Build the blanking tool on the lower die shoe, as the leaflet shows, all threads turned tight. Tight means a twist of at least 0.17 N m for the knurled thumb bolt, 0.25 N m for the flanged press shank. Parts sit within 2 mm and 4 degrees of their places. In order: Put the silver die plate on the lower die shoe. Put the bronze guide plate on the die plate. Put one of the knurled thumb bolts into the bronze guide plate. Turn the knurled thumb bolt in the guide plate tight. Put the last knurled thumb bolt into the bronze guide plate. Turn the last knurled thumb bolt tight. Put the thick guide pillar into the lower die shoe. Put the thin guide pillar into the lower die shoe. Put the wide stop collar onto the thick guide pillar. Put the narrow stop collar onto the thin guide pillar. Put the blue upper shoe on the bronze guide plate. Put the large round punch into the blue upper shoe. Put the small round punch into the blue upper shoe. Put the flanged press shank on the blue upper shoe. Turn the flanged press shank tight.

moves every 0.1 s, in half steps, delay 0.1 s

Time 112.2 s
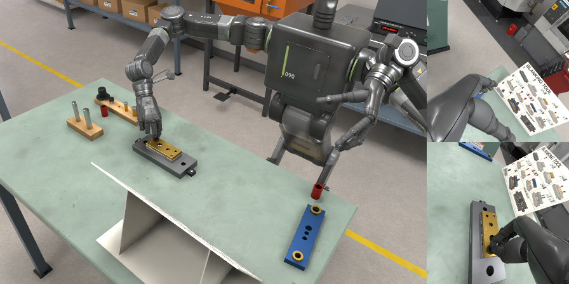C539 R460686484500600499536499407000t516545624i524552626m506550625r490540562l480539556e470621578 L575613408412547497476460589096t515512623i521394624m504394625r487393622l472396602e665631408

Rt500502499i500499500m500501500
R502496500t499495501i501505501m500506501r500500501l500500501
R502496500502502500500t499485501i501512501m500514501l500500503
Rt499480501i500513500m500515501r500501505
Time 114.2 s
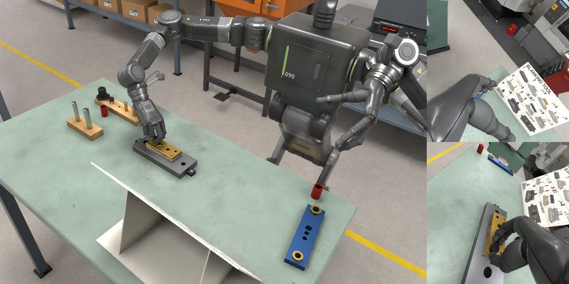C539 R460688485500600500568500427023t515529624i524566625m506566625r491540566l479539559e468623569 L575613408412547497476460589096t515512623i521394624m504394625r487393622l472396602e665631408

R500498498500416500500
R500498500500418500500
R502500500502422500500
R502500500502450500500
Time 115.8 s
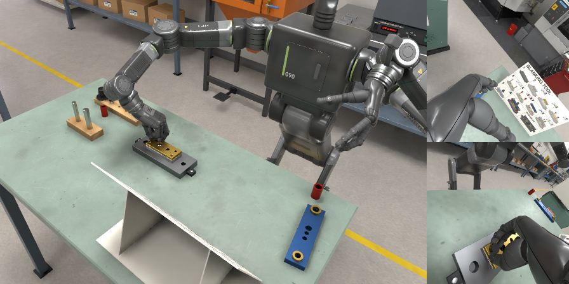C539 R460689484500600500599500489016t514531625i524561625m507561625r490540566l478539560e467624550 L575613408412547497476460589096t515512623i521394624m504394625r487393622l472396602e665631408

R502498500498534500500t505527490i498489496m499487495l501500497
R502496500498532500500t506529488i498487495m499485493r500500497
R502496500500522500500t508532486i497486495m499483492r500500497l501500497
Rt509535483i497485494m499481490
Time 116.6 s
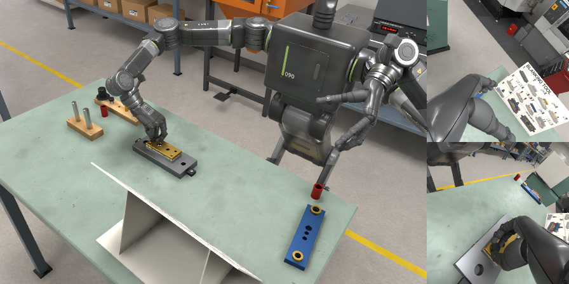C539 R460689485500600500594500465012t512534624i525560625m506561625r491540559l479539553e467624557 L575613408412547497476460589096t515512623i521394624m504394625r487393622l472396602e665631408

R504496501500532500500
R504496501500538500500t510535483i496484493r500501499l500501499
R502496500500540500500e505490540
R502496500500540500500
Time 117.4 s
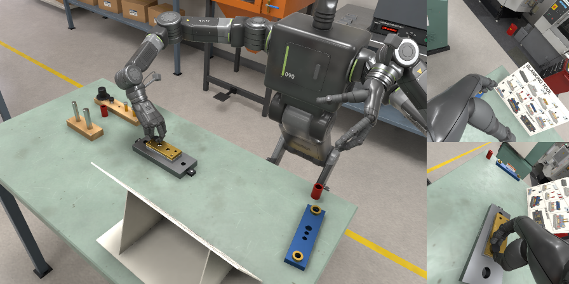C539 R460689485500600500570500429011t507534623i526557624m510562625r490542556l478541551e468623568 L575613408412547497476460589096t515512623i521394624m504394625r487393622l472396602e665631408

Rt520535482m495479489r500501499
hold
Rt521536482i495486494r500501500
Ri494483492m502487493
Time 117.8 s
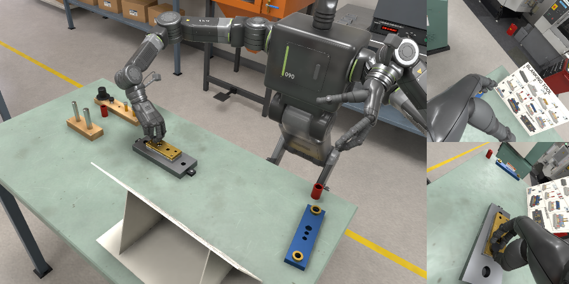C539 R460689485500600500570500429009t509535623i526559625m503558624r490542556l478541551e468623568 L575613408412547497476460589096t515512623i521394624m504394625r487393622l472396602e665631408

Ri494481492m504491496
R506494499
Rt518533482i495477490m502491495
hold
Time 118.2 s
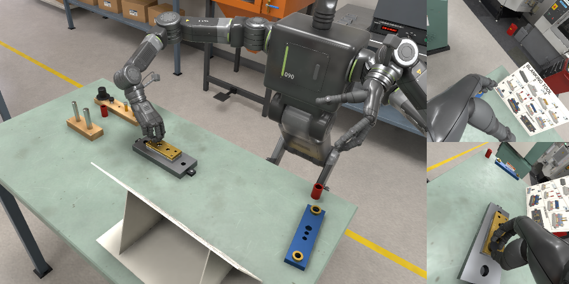C539 R459689484500600500570500429009t513536624i526563625m506555623r490543556l478541551e468623568 L574613408412547497476460588096t515512623i521394624m504394625r487393622l472396602e665631408

hold
R511494507500514500500
R511494507500528498500
R511494507500534498500
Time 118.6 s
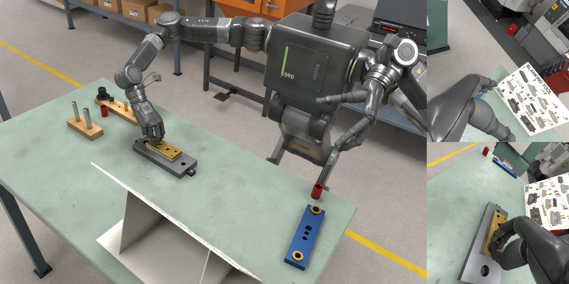C539 R459689484499600499566500424009t513536623i526563625m506556623r490543556l478541551e468623569 L574613408412547497476460588096t515512623i521394624m504394625r487393622l472396602e665631408

R511494505502530500500t517533482i494476489m499490494
R511494505502520500500m499493497
Rt518533482i494475488m500497499
Ri492474487m500503502
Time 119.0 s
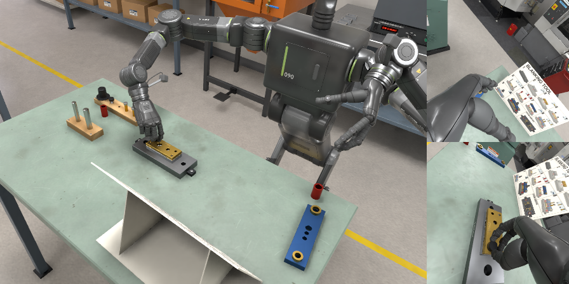C539 R459689484499600499551500414004t513537623i528562625m505548619r490543556l478541551e469622574 L574613408412547497476460589096t515512623i521394624m504394625r487393622l472396602e665631408

Rm500504503
Rt513525489i502480493m500503502
Rt505509497i501493498m500499499
R515492507t500499500i500501500
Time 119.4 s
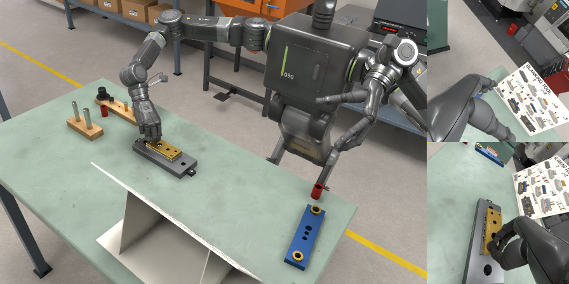C539 R458689484499600499551500414006t513536623i521563625m505551621r490543556l478541551e469622574 L574613408412547497476460588096t515512623i521394624m504394625r487393622l472396602e665631408

R515490507t500499500i499502500m500499499
R511490507t501499500i500502500m500501500
Rt501498500i500501500m500502500
R512494503t501493500i500504500m501508501r500499501l500499501
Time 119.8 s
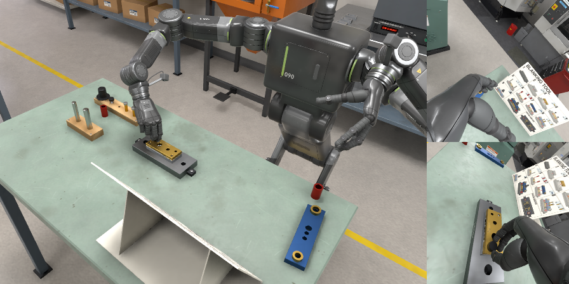C539 R459688484499600500550500414010t512534623i520567626m505550621r490543556l478541551e470622575 L575613408412547497476460589096t515512623i521394624m504394625r487393622l472396602e665631408

Rt502491501i501507500m501516503r500499502
Ri502506499m502520504r500498506l500499504
Ri503501500m502520505r500499504
R504502501500496500500t501501500i502495500m501509503r500497504l501499506
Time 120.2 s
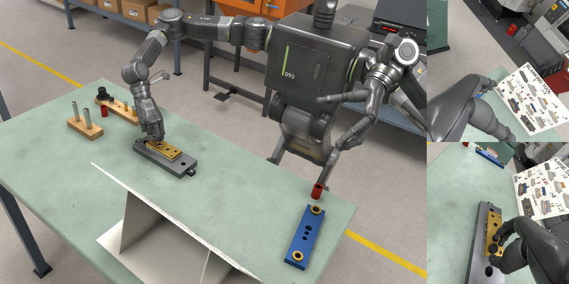C539 R460687485500600500551500414030t514526624i522573625m506567623r490541560l478540553e470622575 L575613408412547497476460589096t515512623i521394624m504394625r487393622l472396602e665631408

R506504499500490500500i501494500m500498501r500498503
R506504499500474500500i500495500m499493500r500499503l501499504
R504500499500454500500i500497500e490500461
R502498498500432500500r500501502
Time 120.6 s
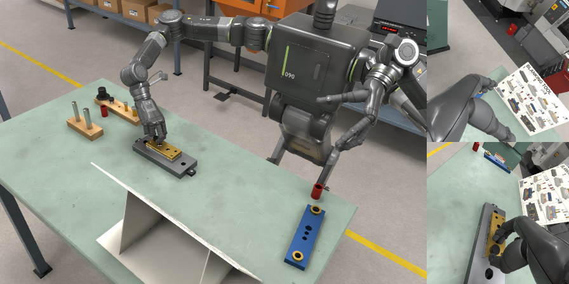C539 R461688485500600500562500422026t515527624i523567626m507568625r490539564l479539559e469623573 L575613408412547497476460589096t515512623i521394624m504394625r487393622l472396602e665631408

R500496498502412500500
R502500500502402500500
R502500500500398500500r500501501e494502400
R502500500500420500500
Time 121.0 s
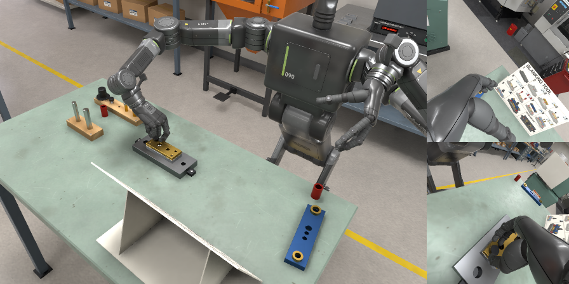C539 R461688485500600499597500474025t515527624i523566626m506566625r490540565l479539559e467624558 L575613408412547497476460589096t515512623i521394624m504394625r487393622l472396602e665631408

R502498498502460500500t500501500
hold
hold
R502498502500500500500t500502500
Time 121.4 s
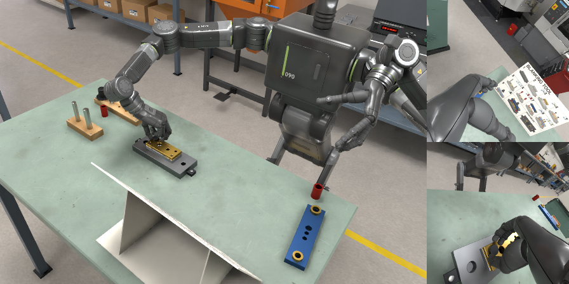C539 R461688484500600500600500501026t515526624i523566626m506566625r490540566l479539559e467624548 L575613408412547497476460588096t515512623i521394624m504394625r487393622l472396602e665631408

hold
Rt500501500i500495500m500495500
R500500502
R498502502500502500500i500494500m500495500
R498500502500506500500i500494500m500495500
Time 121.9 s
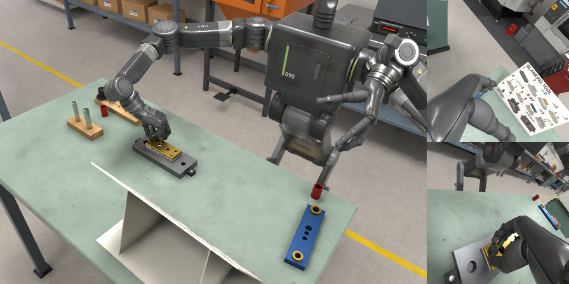C539 R461689484500600500600500501022t515526625i523563626m506563625r490541566l479539559e467624548 L575613408412547497476460589096t515512623i521394624m504394625r487393622l472396602e665631408

R500498500500512500500i500494500m500495500
R502498502500518500500t500502500i500498500m500499500
R500498502500524502500t501512497i499495497m500496497r500500499l500500499
R500498502500530500500t503525492i498489495m499490494r500500497l500500498
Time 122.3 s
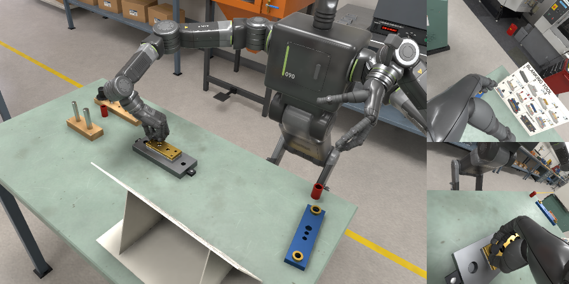C539 R461689484500600500600500495018t515527625i524558626m506559626r490541566l479539559e467624549 L575613408412547497476460589096t515512623i521394624m504394625r487393622l472396602e665631408

R500498502500532500500t505535485i497482492m499483491l501500497
R502496500500534500500t505534485r500500497
R502496500500526500500m499482491r500500497l501501497
R502496500498514500500t506533485r500500497
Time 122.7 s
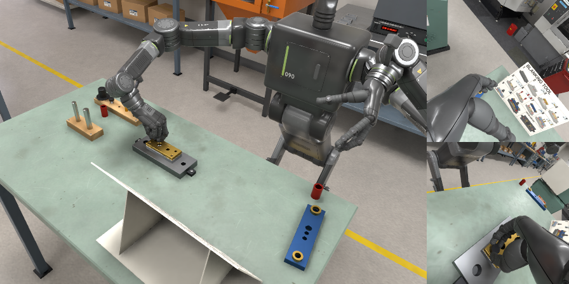C539 R461689485500600500596500471012t513531624i526556625m507560625r490540563l479539557e467625555 L575613408412547497476460589096t515512623i521394624m504394625r487393622l472396602e665631408

Rt508533485m498481490r500500497l500500498
Rr500500497l500500498
hold
R502496502502508500500
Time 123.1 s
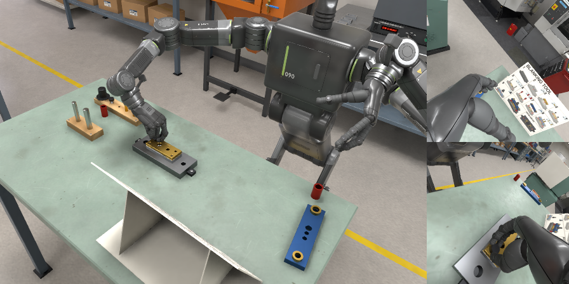C539 R461689484500600500594500465012t513531624i526555625m509560625r490540559l479540554e467625557 L575613408412547497476460589096t515512623i521394624m504394625r487393622l472396602e665631408

R502496502502524500500t508534485i494485493r500501498l500501498
R502496502500536502500e502490535
R502496502498540502500t510534484
R500496500500540500500t513534485m495479489r499501499l500501499
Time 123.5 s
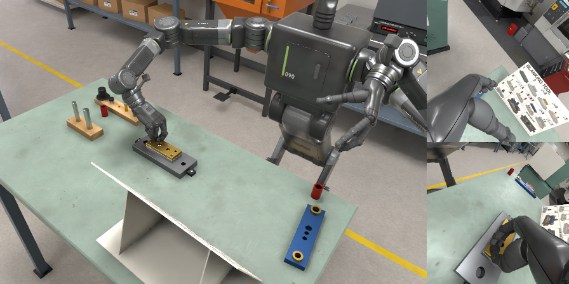C539 R461689485500600501589500455012t511531624i525555625m510560625r490541557l479540552e467624561 L575613408412547497476460589096t515512623i521394624m504394625r487393622l472396602e665631408

R500496498500540500500
R500496498500532500500t517534485i496486494r499502499
hold
R498496498500506502500t521534484i497488494m495477488
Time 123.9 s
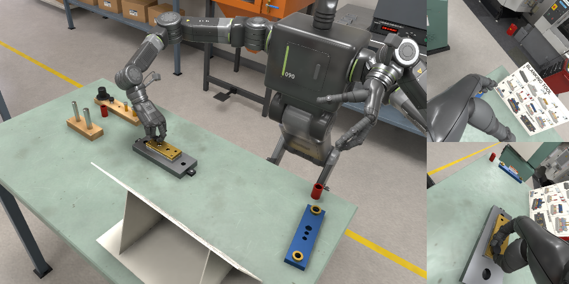C539 R461689485500600500572500431011t506532623i524554624m510561625r490542556l478542551e468623568 L575613408412547497476460589096t515512623i521394624m504394625r487393622l472396602e665631408

hold
Rt522535484i497487494
Rt512518495i497493498m499489495
R500494500t498500500i499499500m502500500
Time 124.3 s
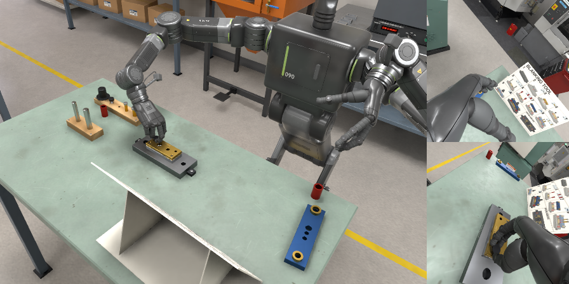C539 R461689485500600500570500429011t508532623i525555624m506560625r490543556l478542551e468623569 L575613408412547497476460589096t515512623i521394624m504394625r487393622l472396602e665631408

Rt498499500i499500500m502502501
R500492502t499499499i499500499m502503500
R500492502t500498499i499501499m501502499
Rt500497500i499501499m501502499
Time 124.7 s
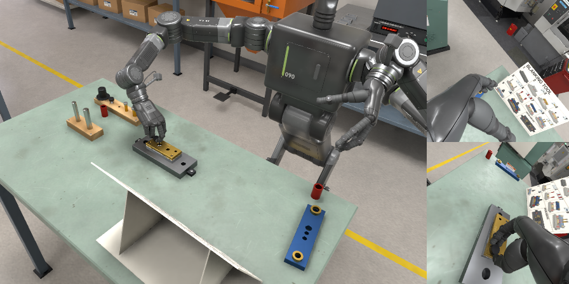C539 R461688485500600500570500429016t506530623i525558625m508563626r490543556l478542551e468623569 L575613408412547497476460589096t515512623i521394624m504394625r487393622l472396602e665631408

Rt503494501i499509500m500507500r500498504l500499503
Rt506496501i500511500m499506500r500499503
R502498500t507498501i499510500m498503500r500498507l501498506
R502494500t505499501m498501500l500499504
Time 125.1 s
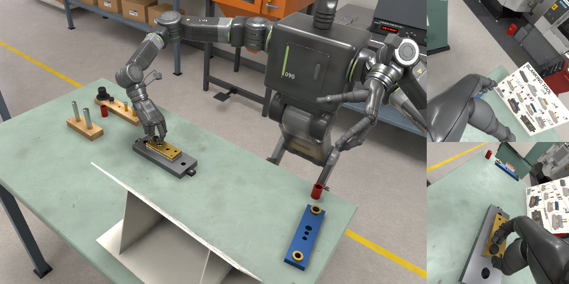C539 R461688485500600500570500429027t509525623i524565625m508569625r490541559l478541553e468623569 L575613408412547497476460589096t515512623i521394624m504394625r487393622l472396602e665631408

R502468500t503498501m499501500r500500504l500500503
R502442500r500500502l500500502
R502440500t501499500r500500502
R502454500
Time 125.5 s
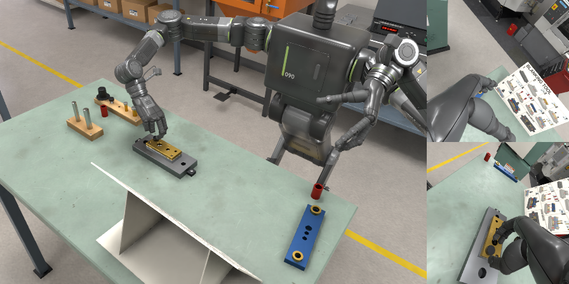C539 R461682485500600500570500429032t514523625i523570625m507570625r490541564l478540557e468621570 L575613408412547497476460589096t515512623i521394624m504394625r487393622l472396602e665631408

R502474500r500500502l501500501e500490500
Rl501500501e500492500
hold
hold
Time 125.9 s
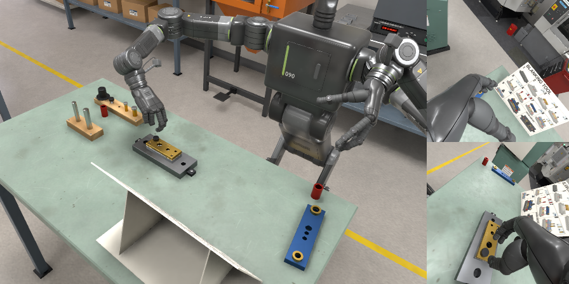C539 R461676485500600500570500429033t515523624i523570625m507570625r490541566l479539559e468619571 L575613408412547497476460589096t515512623i521394624m504394625r487393622l472396602e665631408

hold
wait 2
R502500498
hold
hold
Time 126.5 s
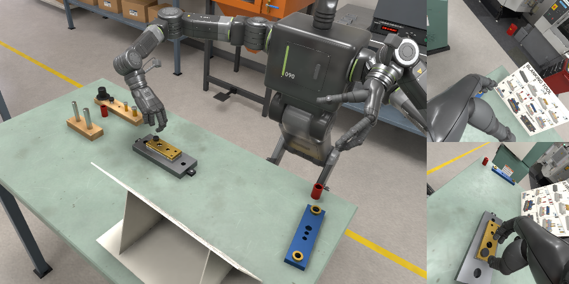C539 R461676485500600500570500429033t515523624i523570625m507570625r490541566l479539559e468619570 L575613408412547497476460589096t515512623i521394624m504394625r487393622l472396602e665631408

hold
R502474500
R502448500
R502422502
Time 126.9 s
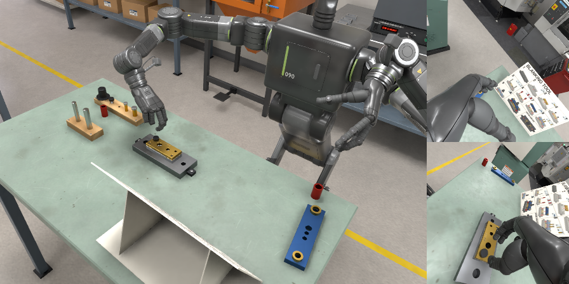C539 R461675484500600500570500429033t515523624i523570625m507570625r490541566l479539559e468619570 L575613408412547497476460589096t515512623i521394624m504394625r487393622l472396602e665631408

R502412502
R502422500e501476496
R502446498e501478494
R500472500
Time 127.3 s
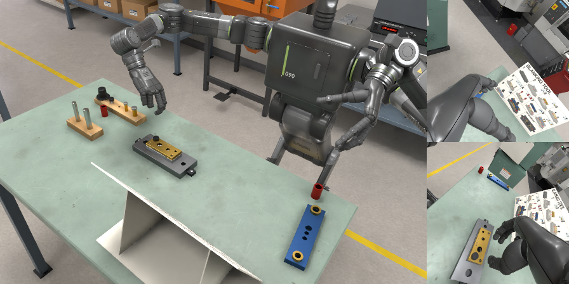C539 R461657485499600500570500429033t515523624i523570625m507570625r490541566l479539559e469615571 L575613408412547497476460589096t515512623i521394624m504394625r487393622l472396602e665631408

hold
hold
hold
hold
hold
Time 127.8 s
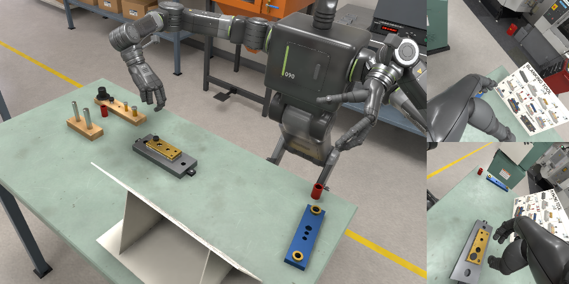C539 R461655485500600500570500429033t515523624i523570625m507570625r490541566l479539559e469613570 L575613408412547497476460589096t515512623i521394624m504394625r487393622l472396602e665631408

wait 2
Re502486500
R500496500
Re502484500
hold
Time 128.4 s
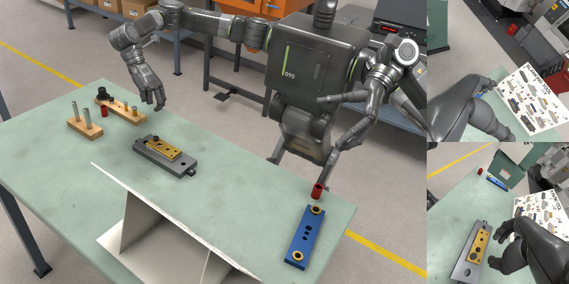C539 R460655485500600500570500429033t515523624i523570625m507570625r490541566l479539559e469611570 L575613408412547497476460589096t515512623i521394624m504394625r487393622l472396602e665631408

hold
hold
R492482508499504504500
R482470518496508507500
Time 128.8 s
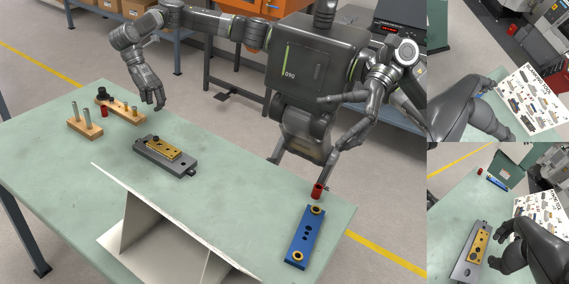C539 R460655485500600500570500429033t515523624i523570625m507570625r490541566l479539559e469610570 L575613408412547497476460589096t515512623i521394624m504394625r487393622l472396602e665631408

R464484533495516515500
R449510546494522519500
R441524552491526523500
R439526552489526522500
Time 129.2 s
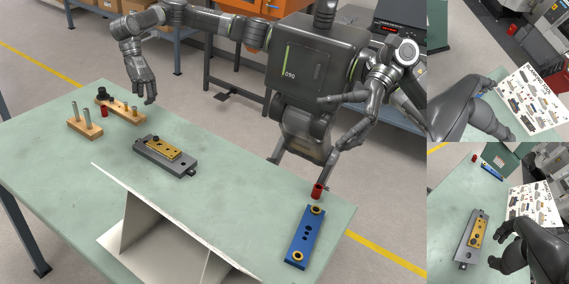C539 R451653492488599497560505420033t515523624i523570625m507570625r490541566l479539559e471611578 L575613408412547497476460589096t515512623i521394624m504394625r487393622l472396602e665631408

R439526552487524522500
R439526552486524524500
R437528553485526523500
R439528554483526519500
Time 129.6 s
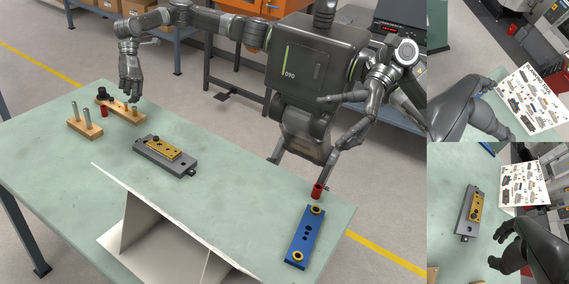C539 R439659502473596492545505411033t515523624i523570625m507570625r490541566l479539559e476616592 L575613408412547497476460589096t515512623i521394624m504394625r487393622l472396602e665631408

R437532562485528513500
R438534568486530507500
R443534571488532497500e525514532
R449532571490530490500e520512521
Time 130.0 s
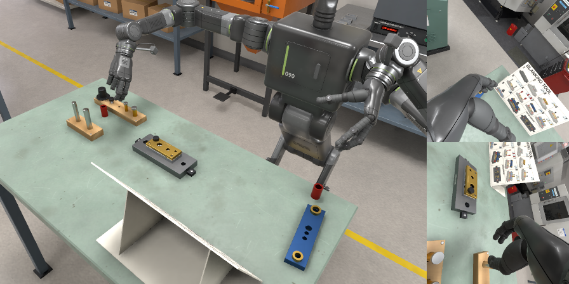C539 R423667517461592488522497403033t515523624i523570625m507570625r490541566l479539559e483620602 L575613408412547497476460589096t515512623i521394624m504394625r487393622l472396602e665631408

R458530566494528482500e512508511
R465526564497528477500e505504503
R470526561499526475500
R472526559501524476500
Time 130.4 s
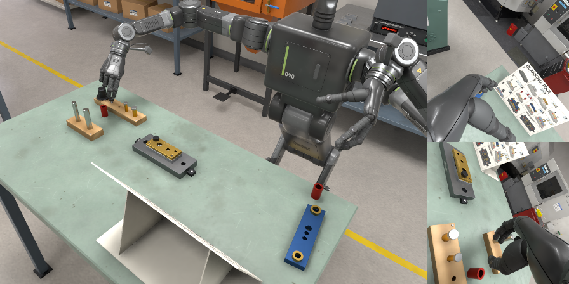C539 R415673531473596491501491400033t515523624i523570625m507570625r490541566l479539559e486621605 L575613408412547497476460589096t515512623i521394624m504394625r487393622l472396602e665631408

R472524559503526476500
R472524559506526475500
R472526559506526475500
R474528553505524477500
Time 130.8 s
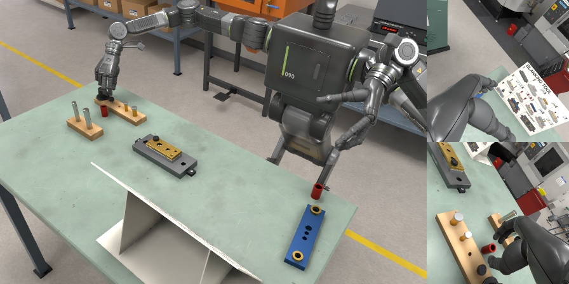C539 R409679545490599497481495402033t515523624i523570625m507570625r490541566l479539559e484621604 L575613408412547497476460589096t515512623i521394624m504394625r487393622l472396602e665631408

R481532539504518484500
R489532520504510493500
R497522505
hold
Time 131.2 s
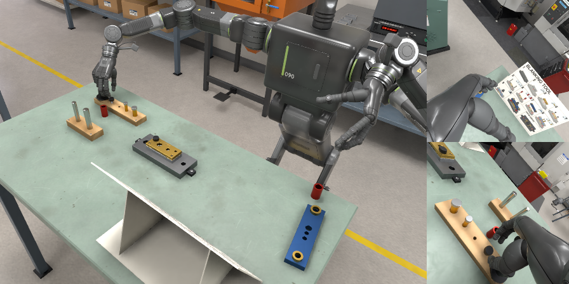C539 R406686552500600500470500405033t515523624i523570625m507570625r490541566l479539559e481621600 L575613408412547497476460589096t515512623i521394624m504394625r487393622l472396602e665631408

R502498498
hold
hold
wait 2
R501498496
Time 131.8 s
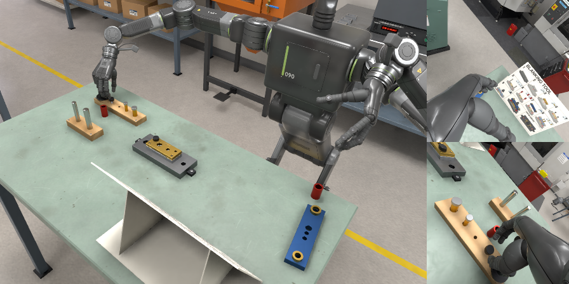C539 R406687552500600500470500405033t515523624i523570625m507570625r490541566l479539559e481621599 L575613408412547497476460589096t515512623i521394624m504394625r487393622l472396602e665631408

hold
hold
hold
R502514498
R504528499
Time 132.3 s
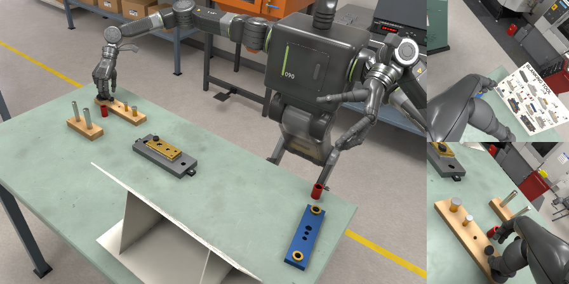C539 R406687552500600500470500405033t515523624i523570625m507570625r490541566l479539559e481621599 L575613408412547497476460589096t515512623i521394624m504394625r487393622l472396602e665631408

R504528499
R502520498
R500510498
hold
